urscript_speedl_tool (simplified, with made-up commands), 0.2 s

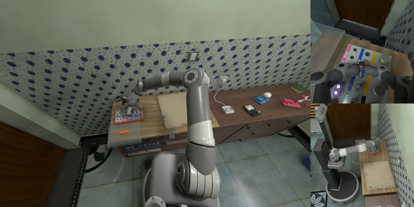R -269 710 491, -63 72 -29, -43 0 90, 6, tips 0 -16 158, 30 106 170, 0 13 160, -30 111 168. Base. Camera 1652, 0 78 63, 100 0 0

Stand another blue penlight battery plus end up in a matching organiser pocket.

speedl(in_tool([-0.007, -0.001, 0.005, 0.00, 0.00, 0.00]), a=5)
rq_move(255)
set_thumb([0.000, 0.000, 0.000])
set_index([0.000, 0.000, 0.000])
set_middle([0.000, 0.000, 0.000])
set_ring([0.000, 0.000, 0.000])
set_base([0.000, 0.000, 0.00])
